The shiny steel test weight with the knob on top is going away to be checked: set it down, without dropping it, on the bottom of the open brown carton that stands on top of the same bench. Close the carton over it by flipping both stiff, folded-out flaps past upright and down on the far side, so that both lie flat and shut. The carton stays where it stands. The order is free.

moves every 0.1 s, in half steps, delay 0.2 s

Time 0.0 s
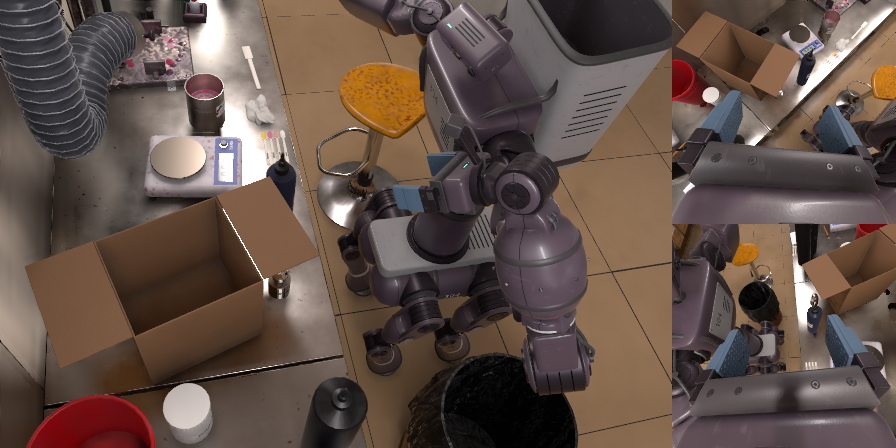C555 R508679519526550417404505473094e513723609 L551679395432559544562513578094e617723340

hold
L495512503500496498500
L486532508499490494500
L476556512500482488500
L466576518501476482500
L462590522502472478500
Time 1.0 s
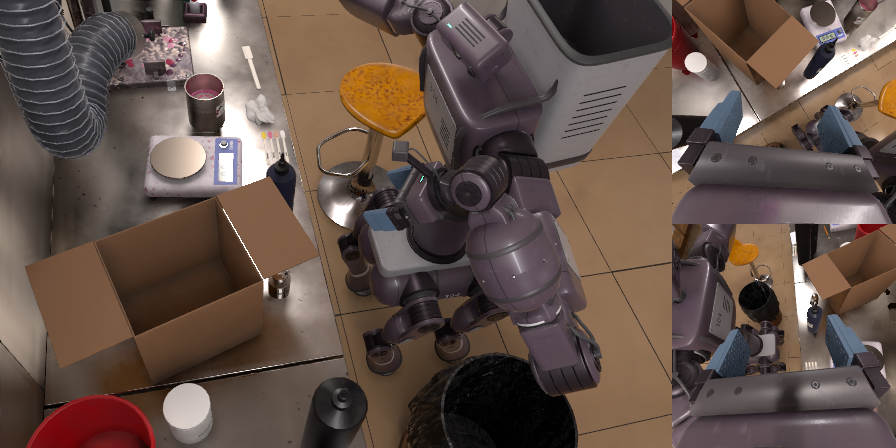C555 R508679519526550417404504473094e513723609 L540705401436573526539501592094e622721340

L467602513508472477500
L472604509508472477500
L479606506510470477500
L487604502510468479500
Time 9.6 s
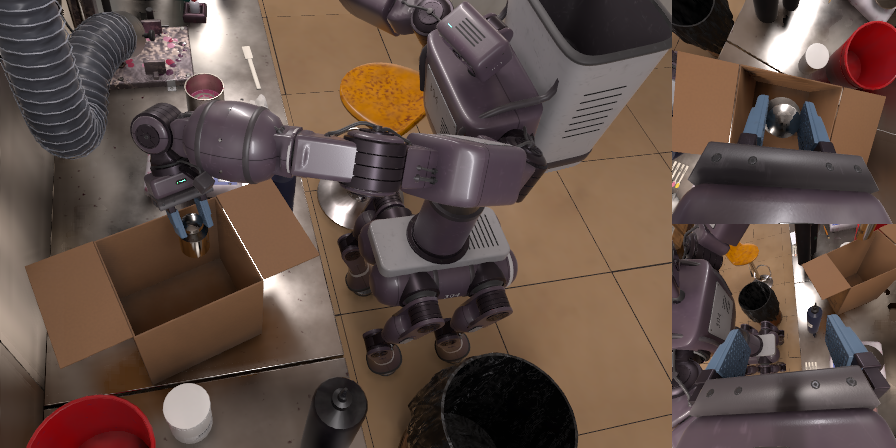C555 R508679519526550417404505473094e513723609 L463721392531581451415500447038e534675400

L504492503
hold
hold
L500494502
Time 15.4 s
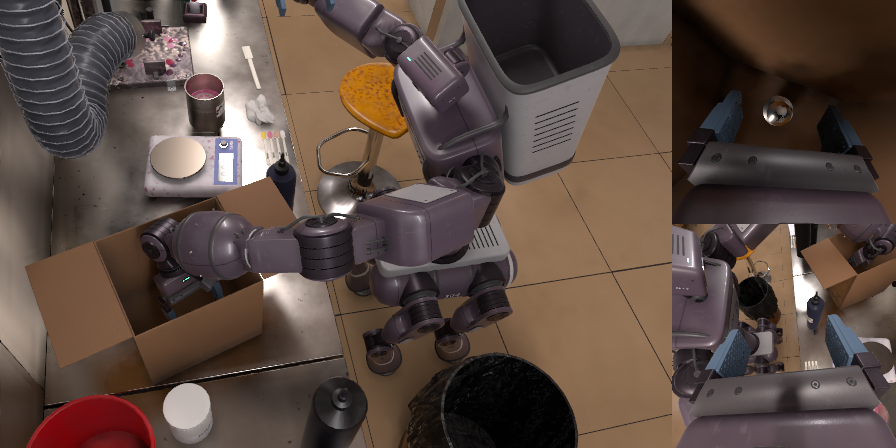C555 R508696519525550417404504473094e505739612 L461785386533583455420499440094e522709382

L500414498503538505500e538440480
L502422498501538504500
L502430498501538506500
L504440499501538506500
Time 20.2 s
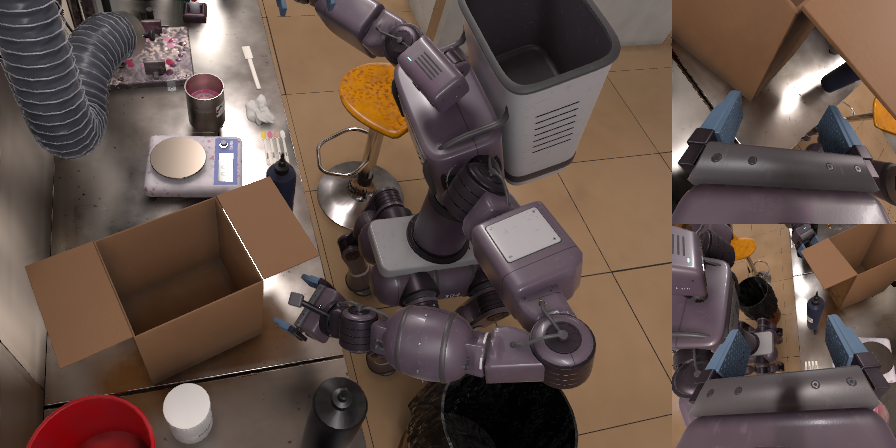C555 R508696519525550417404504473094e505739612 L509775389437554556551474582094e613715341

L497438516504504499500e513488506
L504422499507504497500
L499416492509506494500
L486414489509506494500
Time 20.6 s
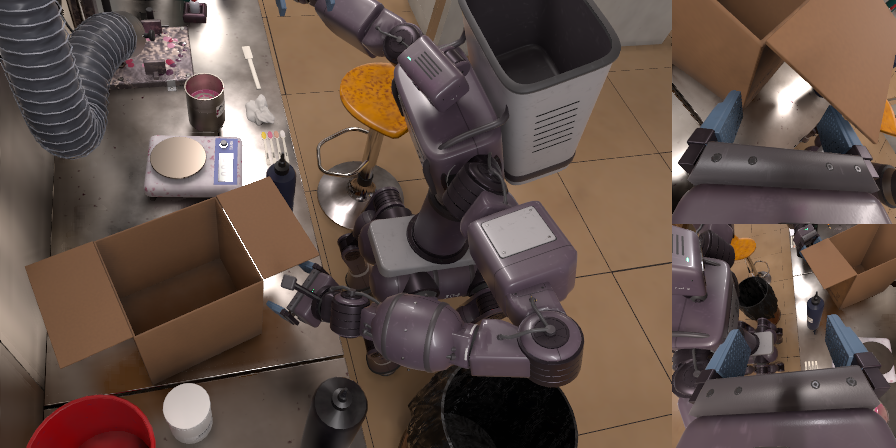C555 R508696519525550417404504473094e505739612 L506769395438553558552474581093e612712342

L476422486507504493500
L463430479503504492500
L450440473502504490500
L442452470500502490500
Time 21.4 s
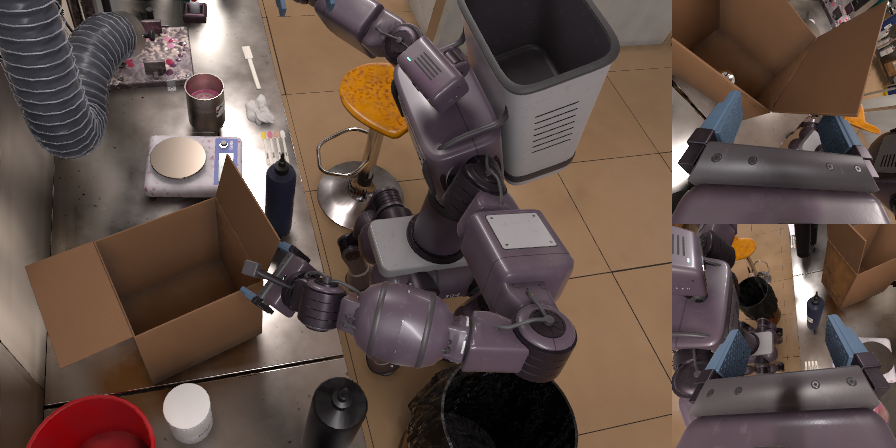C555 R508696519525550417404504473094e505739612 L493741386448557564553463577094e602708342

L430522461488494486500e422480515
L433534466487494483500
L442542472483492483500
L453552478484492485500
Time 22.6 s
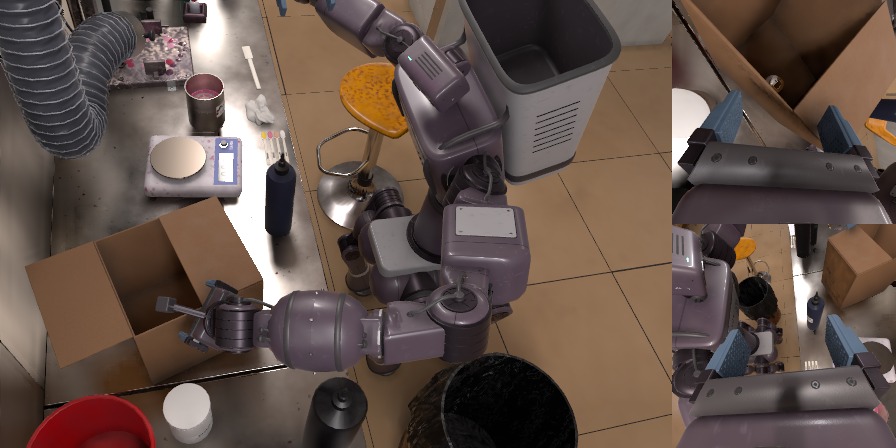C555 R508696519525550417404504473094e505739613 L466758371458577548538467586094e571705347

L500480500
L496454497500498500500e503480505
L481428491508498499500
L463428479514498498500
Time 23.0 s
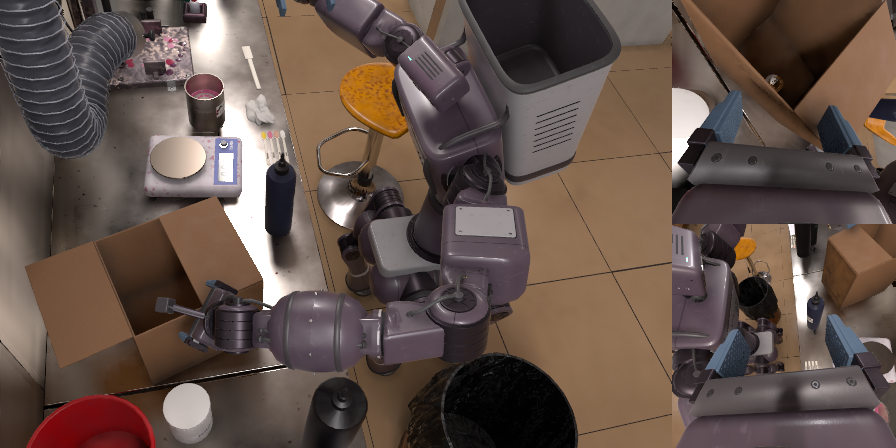C555 R508696519526550417404504473094e505739612 L466758371459577549538466586094e571705347

L441462463523498496500
L427498453527498495500
L427520453529498497500
L434524458526496501500
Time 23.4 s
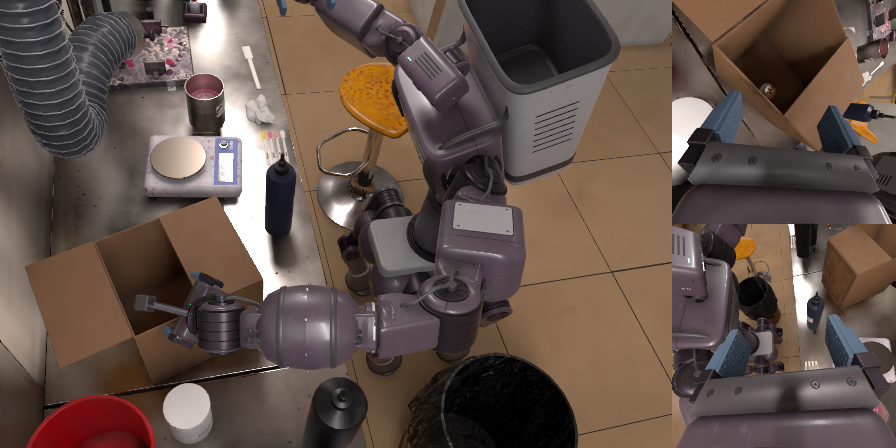C555 R508696519525550417404504473094e505739612 L459745367459572555536457583094e564703350

L444528460526494503500
L445540468526494505500
L442562482527494511500
L444564504524494512500
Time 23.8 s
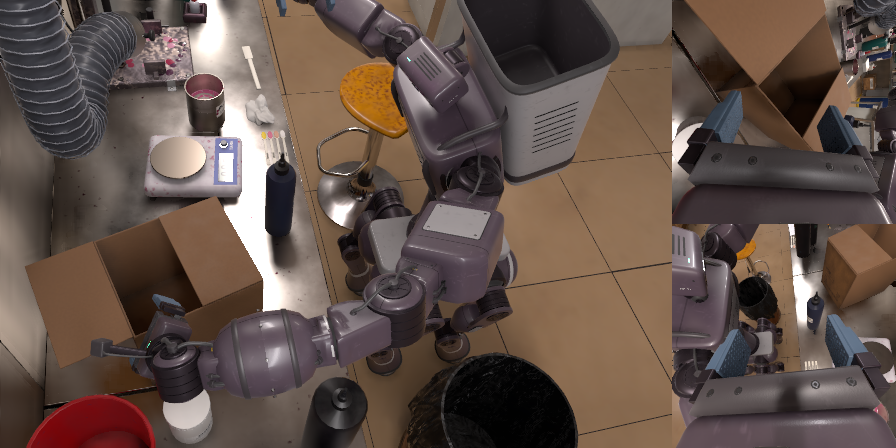C555 R508695519525550417404504473094e505739612 L446749357458560568534441573094e546715356

L452548530517494509500
L458512543507496507500
L465480538501496506500
L475462518495496507500
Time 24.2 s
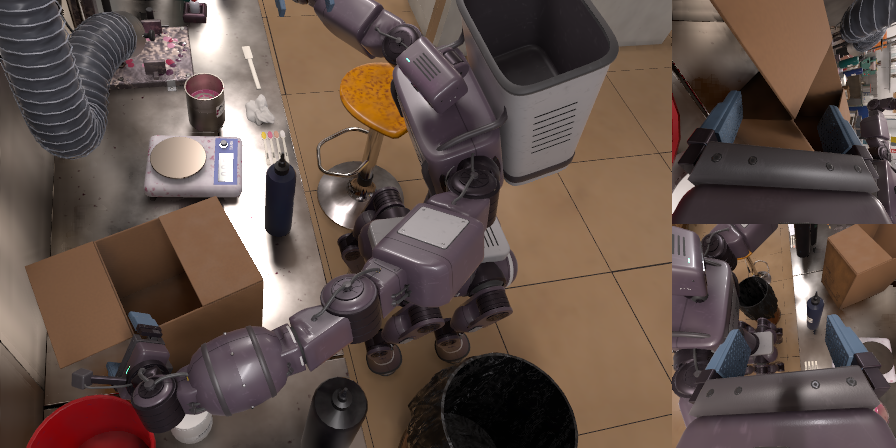C555 R508696519525550417404504473094e505739612 L433761359451545575536432564094e532731365

L482454499492496509500
L488450490490498510500
L490448490489498514500
L494446497489498514500e518458489
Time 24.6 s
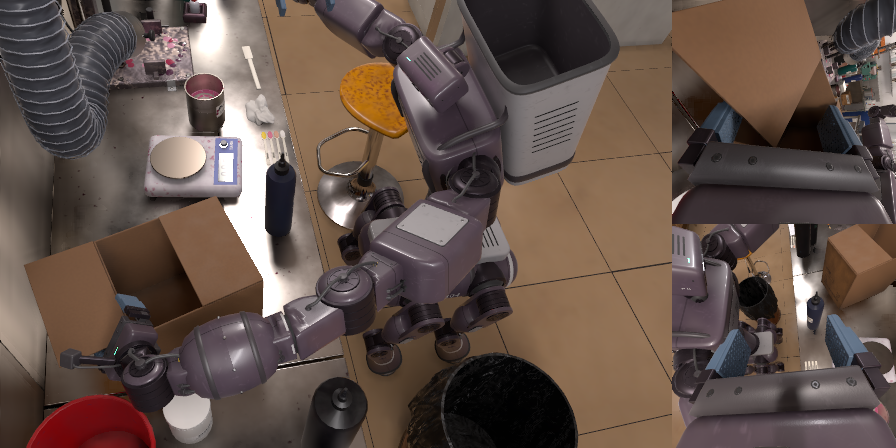C555 R508696519525550417404504473094e505739612 L429755362447544573538436567094e531728367

L506442501487498514500e533448475
L517438507488500512500e546446470
R502500500 L528438513490502512500e553448465
L539448519490504508500
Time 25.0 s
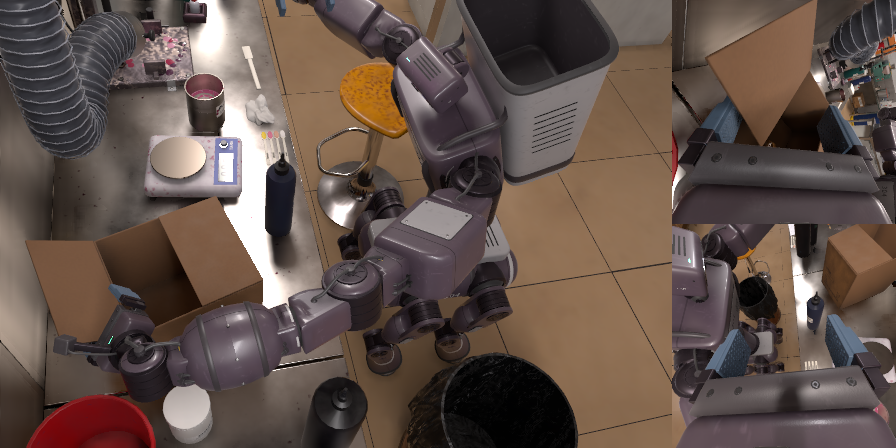C555 R508696519526550417404504473094e505739612 L427743361442545568542445572094e534720365

L548454525489506506500
L562458531489510502500
L573470537492512499500
L576494540493514493500
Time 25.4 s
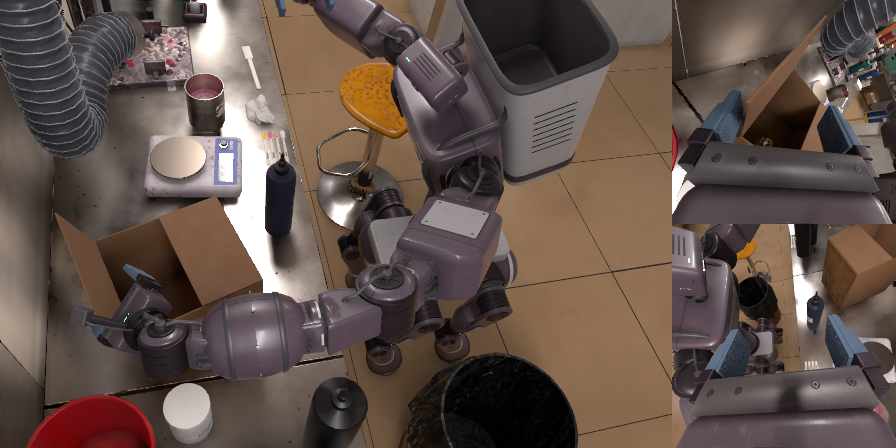C555 R508696519526550417404504473094e504739612 L435732365441546566548454575094e546710357

L576516540494518489500
L570530539495520485500
L561544533495520483500
L546556526497518483500e511500496
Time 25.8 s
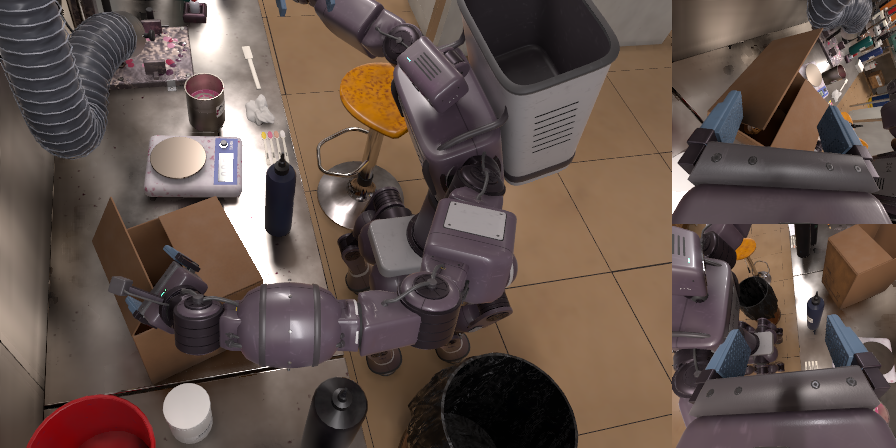C555 R508696519526550417404504473094e505739612 L452730374451553569554456572094e562704350

L533568518498514486500
L520562512500510490500
L513550506
L507528505
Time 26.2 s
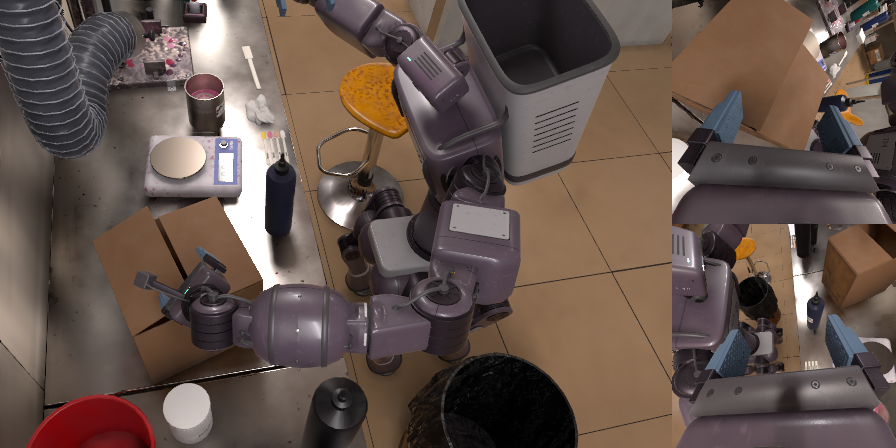C555 R508696519526550417404504473094e505739612 L461742380465559573557451566094e564706349

L504512503
hold
hold
hold
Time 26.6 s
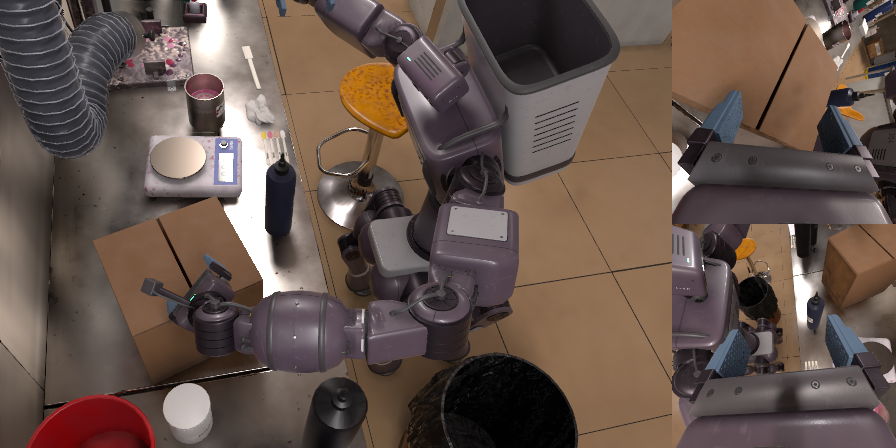C555 R508696519525550417404504473094e505739612 L463747380467559574557451566094e564707349

L504480499
L509454497
L522426492
L539414487
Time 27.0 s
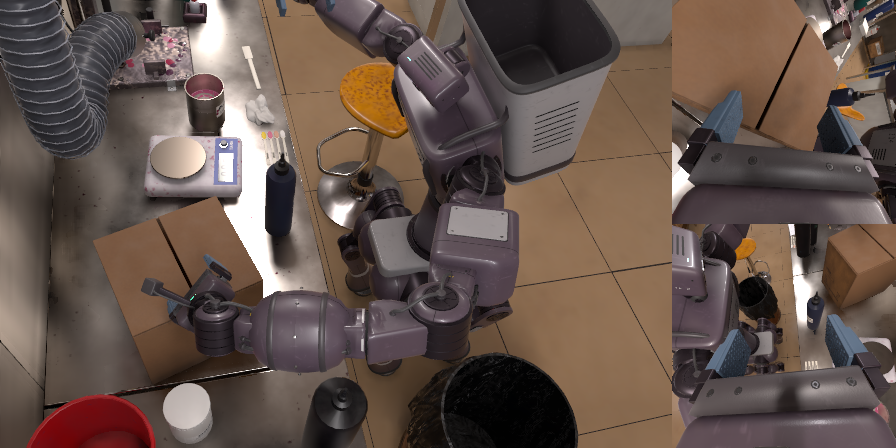C555 R508696519526550417404504473094e505739612 L463745380467559574557450566094e565706349

L554414483e553474489
L560426480e557480490
L552446483
L539464487
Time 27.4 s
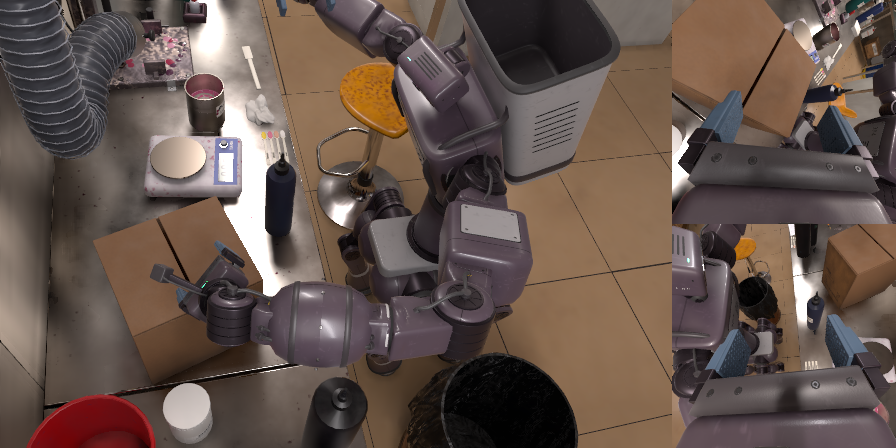C555 R508696519525550417404504473094e505739612 L470730378467559573557451566094e572702347

L519484493
hold
L500500500
hold
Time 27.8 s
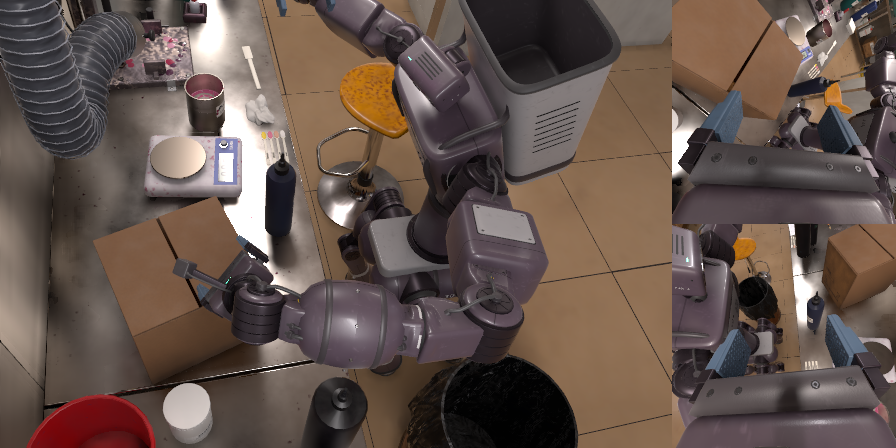C555 R508696519526550417404504473094e505739612 L479721375467559574557450566094e580701346

hold
hold
L496502499
hold
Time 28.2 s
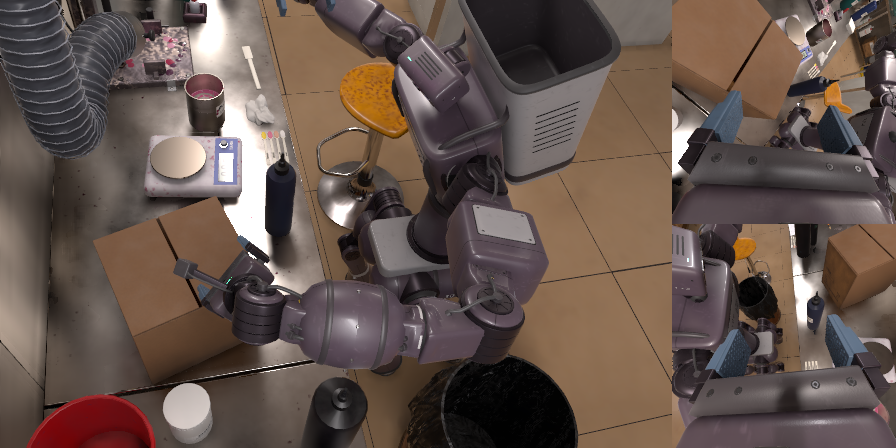C555 R508696519525550417404504473094e505739612 L479721375467559574557450566094e581701346

L498500500
hold
hold
hold
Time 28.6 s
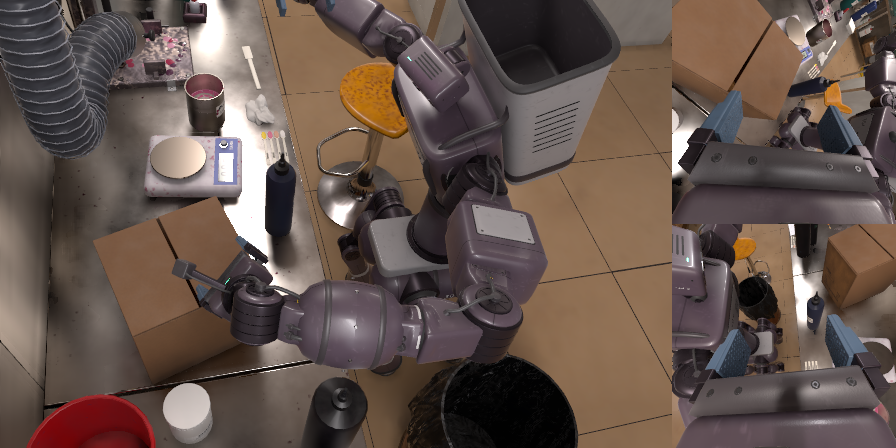C555 R508696519525550417404504473094e505739612 L478721375467559574557450565094e580701346

hold
hold
hold
hold
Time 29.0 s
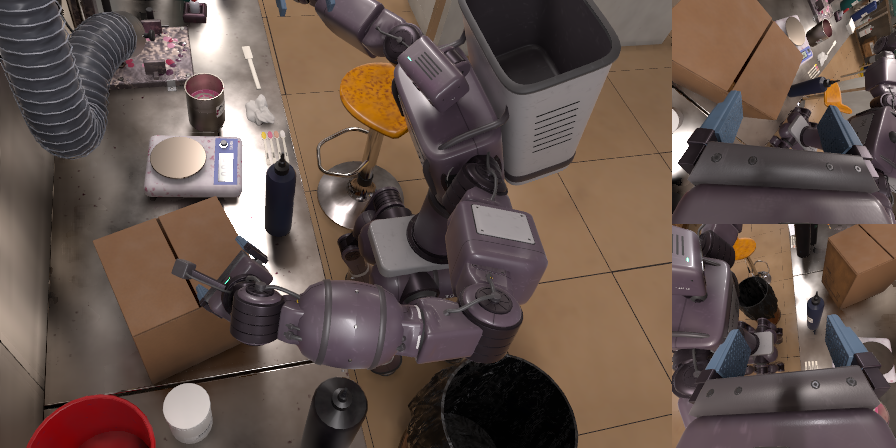C555 R508696519525550417404504473094e505739612 L478721375467559574557450565094e580701346

hold
hold
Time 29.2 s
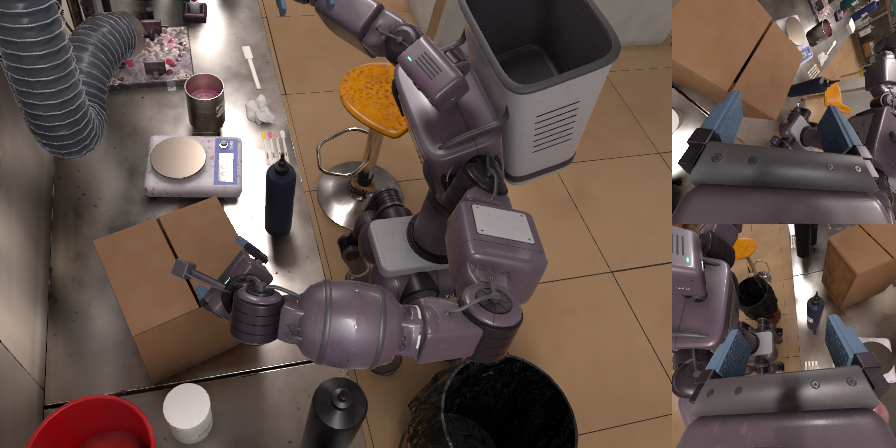C555 R508696519525550417404504473094e505739612 L478721375467559574557450565094e580701346

hold
hold
hold
hold
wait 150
done
